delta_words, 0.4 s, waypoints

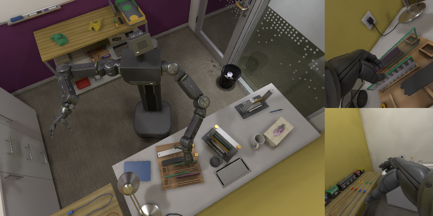R -581 995 326, 25 53 -81, -86 -26 -44, 81, tips 13 -10 103, 18 89 104, 3 90 105, -11 90 102, -24 88 86. L 142 1398 238, 1 100 0, -18 0 98, 14, tips 13 -26 104, 20 -53 105, 5 -53 105, -9 -34 56, -18 -33 50. Base. Camera 2291, -2 90 43, 100 2 0

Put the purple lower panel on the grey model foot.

R right 0 L right 3 down 35 away 3 tipleft 1 close 1t500500500i500500500m500500500r500500501l500501500 B500500500
